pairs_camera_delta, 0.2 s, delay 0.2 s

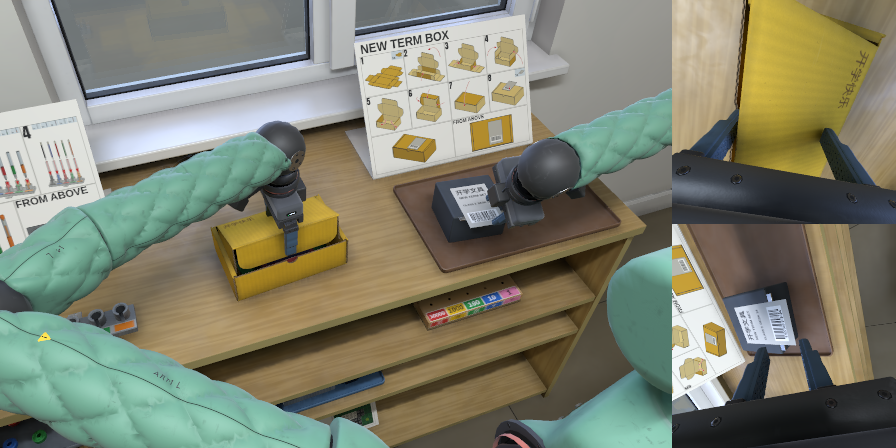R 293 -29 1082, -11 26 96, 18 95 -23, 36. L -104 9 1117, -5 63 77, -41 -72 56, 90. Base. Camera 901, 1 -70 -72

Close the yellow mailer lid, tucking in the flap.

R: position x=+2 y=+10 z=+47 rotation rx=-0.1 ry=-0.2 rz=-0.4 | L: position x=+3 y=+7 z=-4 rotation rx=-2.1 ry=+0.7 rz=-0.7 grip=+20 | base forward=+0 left=+0 turn_left=+0.0
